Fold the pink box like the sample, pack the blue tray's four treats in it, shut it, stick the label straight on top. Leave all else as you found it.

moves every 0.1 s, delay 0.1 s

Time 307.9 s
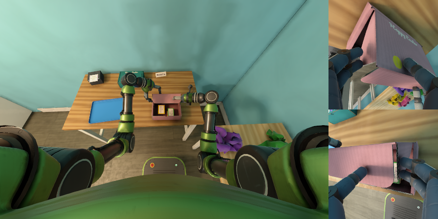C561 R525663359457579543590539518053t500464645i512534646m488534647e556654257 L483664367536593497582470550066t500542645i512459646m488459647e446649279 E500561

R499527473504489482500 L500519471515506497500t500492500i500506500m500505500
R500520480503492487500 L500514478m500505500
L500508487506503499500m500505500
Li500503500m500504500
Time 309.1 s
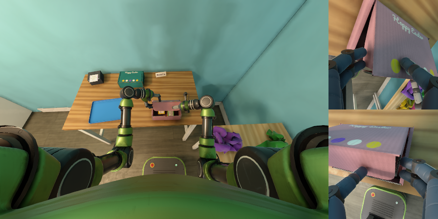C561 R525672351469585542593519530053t500465646i512535646m488534647e555655251 L483670358539591509583460538056t500538645i512465647m488463647e444653264 E500561

R499519490506497484500t500499499i500501500m500502500 L499514486510508500500t500503500i500497500
R500518492506499484500 L499512488508509503500t500502500
R500515494505500485500t500497499i500502500m500503500 L499509491506510506500
R501513496505501486500t500497500m500502500 L499507493504510508500
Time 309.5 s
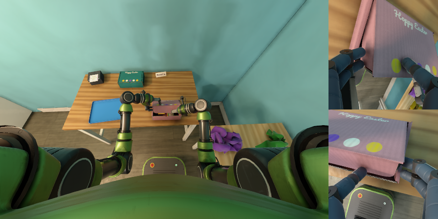C561 R525678349483586547595501533056t500463645i512536646m488536646e555655246 L483674355539591514587459527062t500541645i512463646m488460647e445654259 E500561

R501512496505501486500t500496500i500504500m500503500 L498506494503510509500m500501500
R501513496505501486500i500503500 L499506494503511512500t500499500i500499500
R500513496504502487500t500496500i500503500m500503500 L501505494502512516500t500499500i500500501
R501514495504503488500i500502500 L502505494502512518500t500496500i500503500m500503500
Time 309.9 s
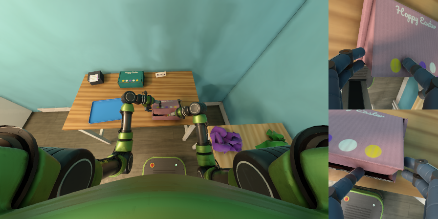C561 R526682348496586551594486531063t500459645i512539646m488539646e555655242 L482676353529595514594469515063t500541645i512462647m488461647e445654261 E500561

R501512496503503491500 L503505494502511518500t500492499i500506499m500506499
R501509497502502494500 L502504495502507514500t500488499i500509499m500508499
L501502497t500499500i500498500m500499500
Rt500501501 Lm500497501
